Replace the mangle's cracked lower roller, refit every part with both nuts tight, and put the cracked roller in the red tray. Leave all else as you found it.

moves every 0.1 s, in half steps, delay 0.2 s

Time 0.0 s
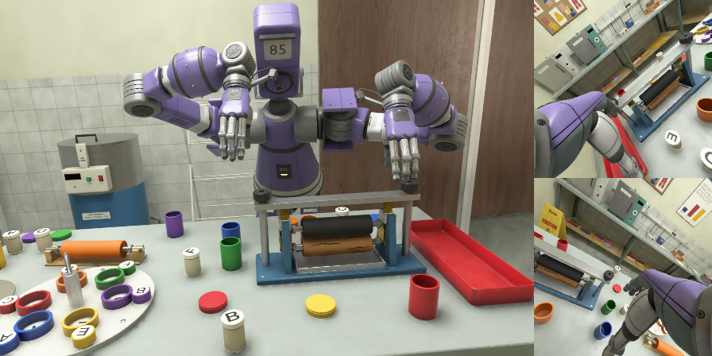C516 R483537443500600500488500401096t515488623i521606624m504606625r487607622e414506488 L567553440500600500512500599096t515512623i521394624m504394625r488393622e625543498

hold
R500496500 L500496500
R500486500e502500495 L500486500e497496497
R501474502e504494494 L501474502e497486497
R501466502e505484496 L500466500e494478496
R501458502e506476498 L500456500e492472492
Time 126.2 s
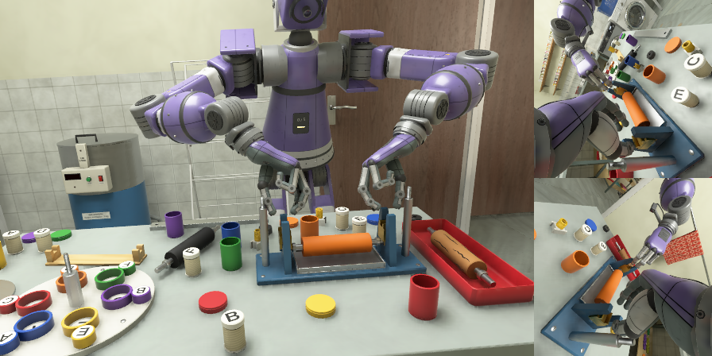C516 R503560412502590457600501506028t516525624i524568626m506568625r490544555e423518477 L556562417503590456600500506028t515475624i524432625m506432625r490460563e632501485

R464440513511512500500r500499505 L461502562502466499500
R454460515511512500500r500499505 L466506554502462499500
R443484520513514499500m500501500r500499505 L470508547502462499500e483528486
R433504522514516498500r500499504 L472510542502462499500e476528480
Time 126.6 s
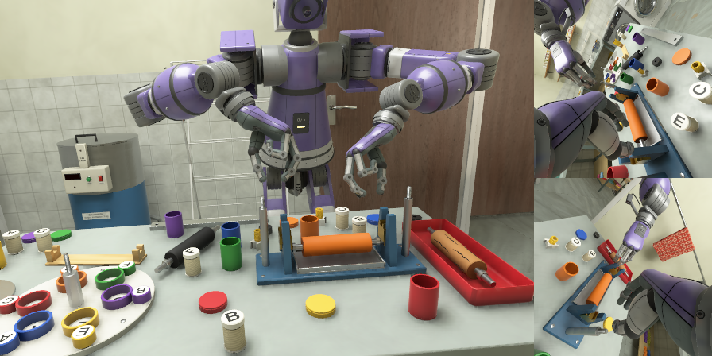C516 R498544415499592462600501500027t515525624i524568626m506568625r490542560e420511478 L550560428511590459597499523028t515475624i524432625m506432625r490460566e633502486

R429524526516518497500r500499503 L473510540502462499500
R426536525519520498500 L475512539502462499500
R430546524520520496500 L477514538502462499500
R431552523520522496500 L477514538503462501500
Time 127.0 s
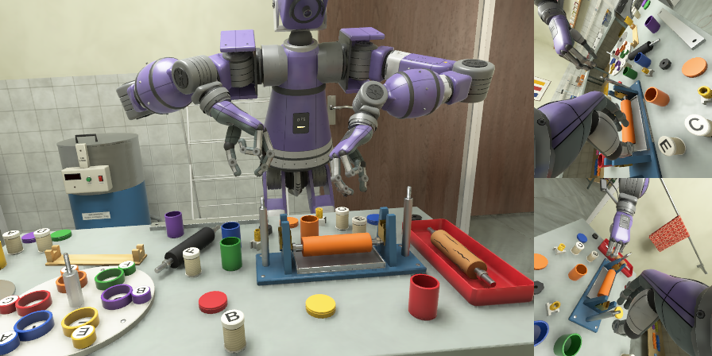C516 R487543419497595470599500490027t515526624i524568626m506568625r490541565e412508486 L545561437521591464589498546028t515475624i524432625m506432625r490459566e627508482

R433556522518522497500 L475514539503462501500
R437558520517520495500 L475514539502462499500
R439560520515518496500 L476516541502462499500e434540472
R440564521514516496500 L474518541502462499500
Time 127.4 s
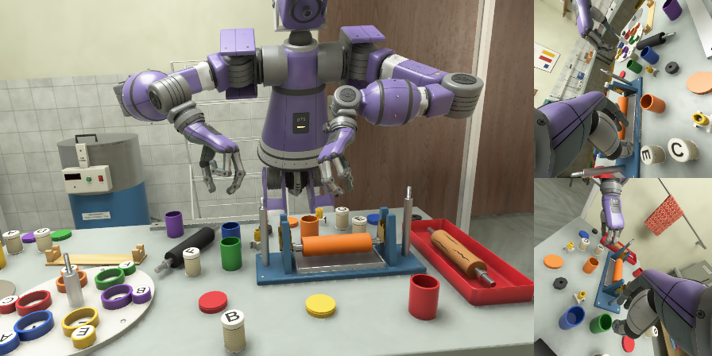C516 R472553425496599485597500474028t515526624i524568626m506568625r490540566e406507496 L540564445530591472572497569028t515475624i524432625m506432625r490459566e618517477

R443564520511514495500 L474520546502462499500
R447562518509512496500 L471522549502464499500
R456554514506508498500 L467528555503470501500e421516477
R468544512e497496508 L469530555502476499500e418458450
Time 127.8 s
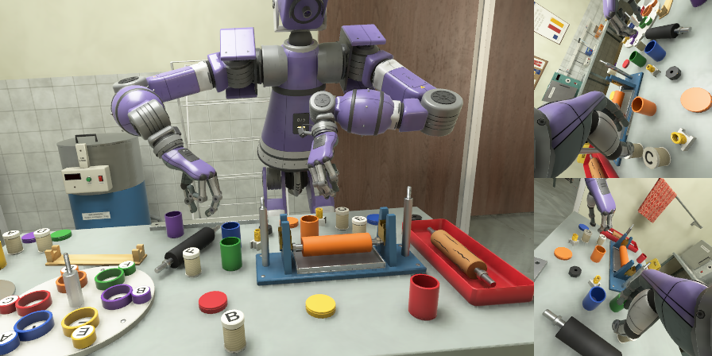C516 R457568430499600497592500461028t515526624i524568626m506568625r490540566e403506503 L534568456536592484547496588028t515475624i524432625m506432625r490459566e603527472

R479532507502502499500 L482526538501484497500e437448455
R486524504 L489520524e461474480
R495516504 L495514513e484494494
hold
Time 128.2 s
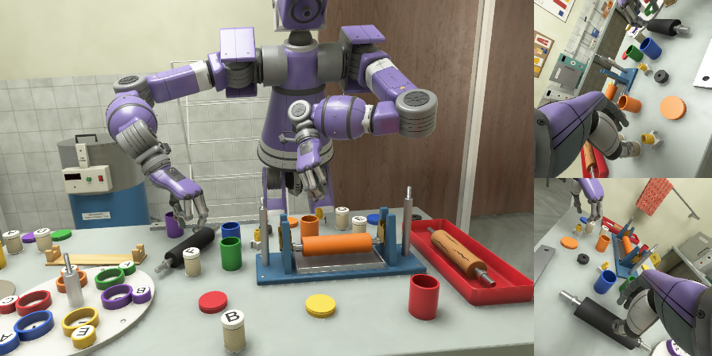C516 R450578433500600500590500457028t515526624i524568626m506568625r490540566e403506506 L529574467539592492531496595028t515475624i524432625m506432625r490459566e587524465

hold
hold
hold
Rt500494501i500507500m500506500
R500502500t500488501i500512500m500512500
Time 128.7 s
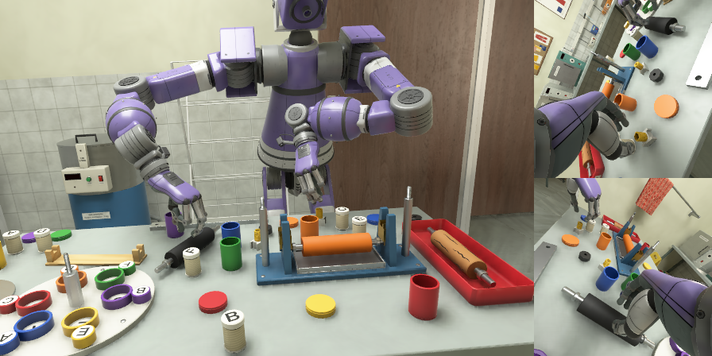C516 R449580433500600500590500457028t515526624i524568626m506568625r490540566e403507506 L528575468539592493530495595028t515475624i524432625m506432625r490459566e585523465

Rt500488500i500512500m500512500
R500506500
R501520502
R502536504
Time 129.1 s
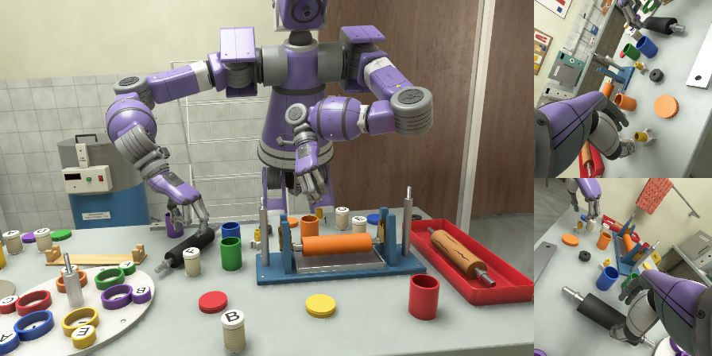C516 R449580433500600500590500457047t515516625i524578626m506579625r490540566e403507506 L528575468539592493530495595028t515475624i524432625m506432625r490459566e585523465

R502540504
R500534500
R500526500
R500518500
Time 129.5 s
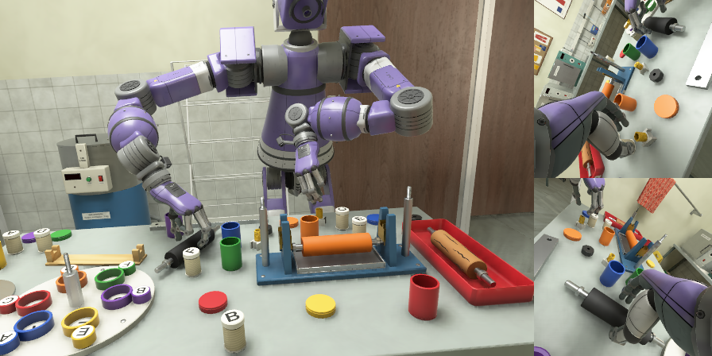C516 R449587434500600500590500457053t515513624i524581626m506582625r490540566e404510505 L528575468539592493530495595028t515475624i524432625m506432625r490459566e585523465

R502508499
R500502500
hold
hold
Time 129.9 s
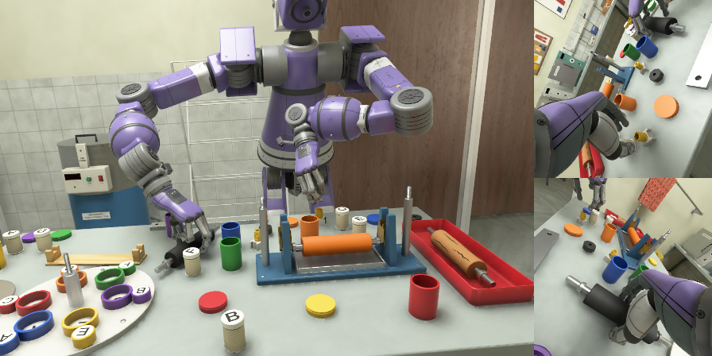C516 R449590434500600500590500457053t515513624i524581626m506582625r490540566e404512504 L528575468539592493530495595028t515475624i524432625m506432625r490459566e585523465

R500500500t500504500i500497500m500497500
Rt500509500i500492500m500491500
Rt500512500i500488500m500488500
Rt500511500i500488500m500488500
Rt500509500i500498500m500499500
Rt501514497i499493498m500493497r500500499
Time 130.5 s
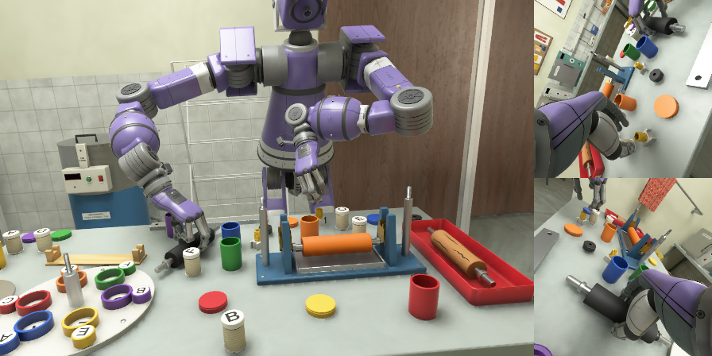C516 R449590434500600500590500457039t515520624i524574626m506574626r490540566e404512504 L528575468539592493530495595028t515475624i524432625m506432625r490459566e585523465

Rt503532489i498485495m499485493r500500497
Rt505542480i497476492m499477490
R500498500r500500497
R500490500t505543480i497474492m499475490r500500497
R502476499r500500497
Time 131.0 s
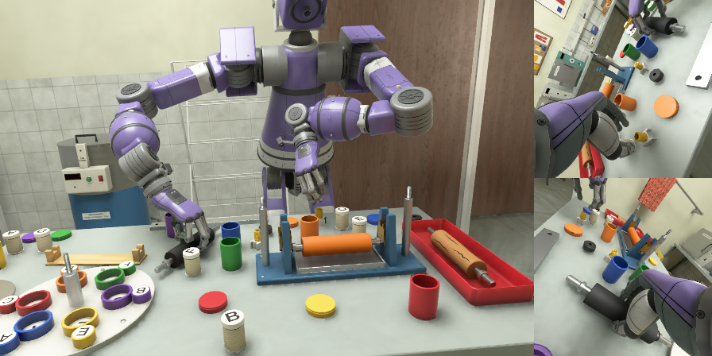C516 R449590434500600500590500457032t515524624i523572625m506572625r490540563e404512504 L528575468539592493530495595028t515475624i524432625m506432625r490459566e585523465

R509448496498502501500i498474491r500500497
R519424494498504501500
R537410491500510500500t504541481i498477492m499478491r500501497
R553412486502516499500t504539483i497478493m499479492
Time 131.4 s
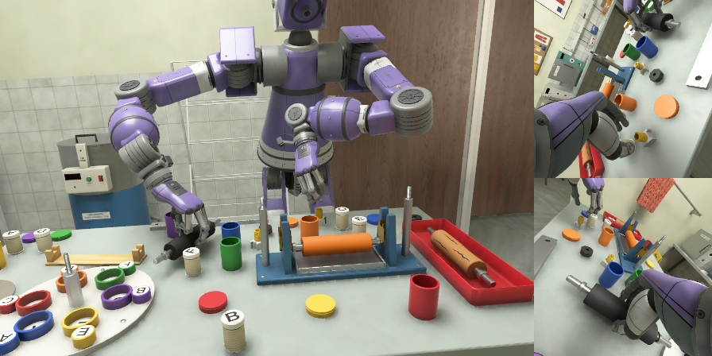C516 R450585433500600500590500457032t516524624i523571626m506571625r490540560e404509505 L528575468539592493530495595028t515475624i524432625m506432625r490459566e585523465

R563418484500524500500t504538484i497479493m499480492r500501498
R573424482500530500500t504537485i498480494m499481492r500501498
R577434482499532498500t503536486m499481493
R582438478499536498500r499501499
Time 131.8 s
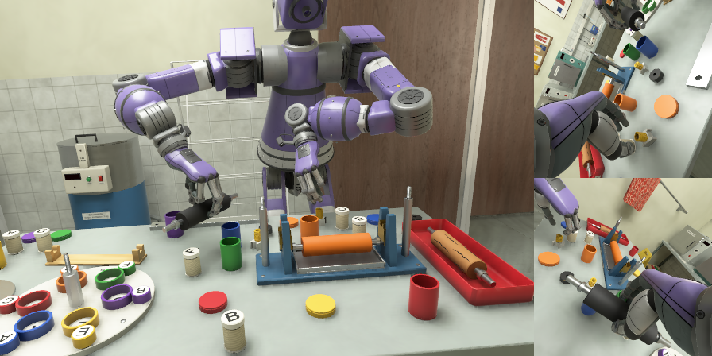C516 R462565430499600500583501445032t515523624i523570625m506571625r490541557e403505504 L528575468539592493530495595028t515475624i524432625m506432625r490459566e585523465

R582446478502538499500
R580452479502538499500e534516438
R580458479499536498500e543514432
R581464481499536498500t503535487i498481495m500482493r500501500
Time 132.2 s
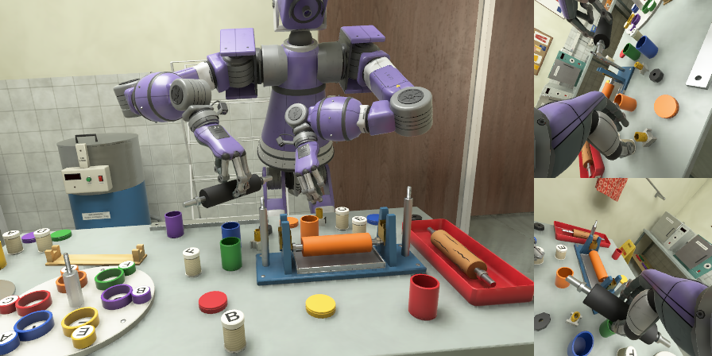C516 R479553426499600500566501425032t515523624i524570625m506571626r489543556e407508495 L528575468539592493530495595028t515475624i524432625m506432625r490459566e585523465

R585468481500538500500
R586472478500538500500
R592480476500536500500
R594490475500534500500t503533487i497482494
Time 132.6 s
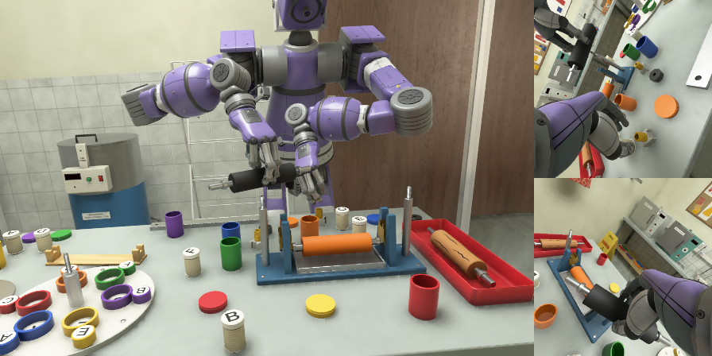C516 R497546421499600500543500410032t515523624i524570626m507571626r489543556e418512480 L528575468539592493530495595028t515475624i524432625m506432625r490459566e585523465

R600502475500534500500t503533488i497482495
R595516477500530500500
R583538480500524500500t504539484i498480493m498480492e588520467
R567556484499518498500t505540483i498479493e569524484
